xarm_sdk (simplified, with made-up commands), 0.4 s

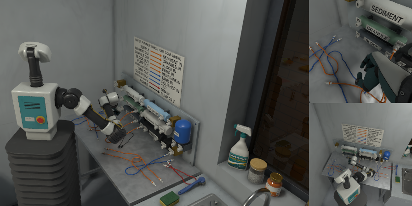R 423 -325 968, 7 47 -88, 79 -57 -24, 6, tips 17 32 106, 18 62 108, 6 43 75, -10 40 66, -21 39 59. Base. Camera -1397 -626 1970, 90 -1 -44, 1 -100 5
arm.set_servo_cartesian([423.0, -325.1, 968.1, -164.7, -24.5, 47.7])
arm.set_gripper_position(49)
arm.move_thumb(17.4, 31.9, 106.1)
arm.move_index(17.9, 61.7, 107.8)
arm.move_middle(6.4, 43.2, 74.6)
arm.move_ring(-9.8, 40.3, 65.7)
arm.move_little(-21.4, 38.8, 59.4)
base.move(0.0, 0.0, 0.0)

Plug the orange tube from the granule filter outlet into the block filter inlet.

arm.set_servo_cartesian([398.7, -264.1, 971.3, -174.3, -24.5, 74.7])
arm.set_gripper_position(52)
arm.move_thumb(17.6, 31.5, 106.4)
arm.move_index(18.0, 61.9, 107.9)
arm.move_middle(6.4, 43.3, 74.8)
arm.move_ring(-9.9, 40.3, 65.6)
arm.move_little(-20.9, 38.8, 58.6)
base.move(0.0, 0.2, 0.0)
